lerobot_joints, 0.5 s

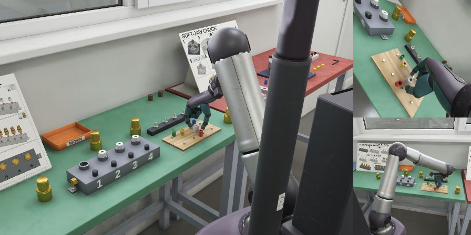R joints 1 37 -37 89 65 66 -104, 567 -129 35, -1 0 -100, 74 67 0, 18, tips 15 23 124, 16 70 125, 6 44 74, -10 40 66, -22 39 59. Torso joints 469. Base. Camera -397 541 644, 77 -47 -44, -51 -86 2
{"j1.pos": 0.7, "j2.pos": 36.5, "j3.pos": -37.1, "j4.pos": 89.3, "j5.pos": 65.0, "j6.pos": 65.8, "j7.pos": -104.1, "grip.pos": 19, "thumb_x.pos": 15.1, "thumb_y.pos": 23.4, "thumb_z.pos": 124.1, "index_x.pos": 15.5, "index_y.pos": 70.0, "index_z.pos": 124.8, "middle_x.pos": 6.1, "middle_y.pos": 43.6, "middle_z.pos": 74.1, "ring_x.pos": -9.7, "ring_y.pos": 40.1, "ring_z.pos": 66.2, "little_x.pos": -21.7, "little_y.pos": 39.0, "little_z.pos": 59.3, "t1.pos": 469.2, "forward.pos": 0.0, "left.pos": 0.0, "turn_left.pos": 0.0}

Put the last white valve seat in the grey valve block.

{"j1.pos": 0.7, "j2.pos": 36.5, "j3.pos": -37.1, "j4.pos": 89.4, "j5.pos": 65.0, "j6.pos": 65.7, "j7.pos": -104.2, "grip.pos": 11, "thumb_x.pos": 15.2, "thumb_y.pos": 30.2, "thumb_z.pos": 124.1, "index_x.pos": 15.7, "index_y.pos": 65.1, "index_z.pos": 124.9, "middle_x.pos": 6.0, "middle_y.pos": 44.0, "middle_z.pos": 73.6, "ring_x.pos": -9.8, "ring_y.pos": 40.6, "ring_z.pos": 65.7, "little_x.pos": -21.5, "little_y.pos": 38.9, "little_z.pos": 59.2, "t1.pos": 469.2, "forward.pos": 0.0, "left.pos": -0.1, "turn_left.pos": 0.0}
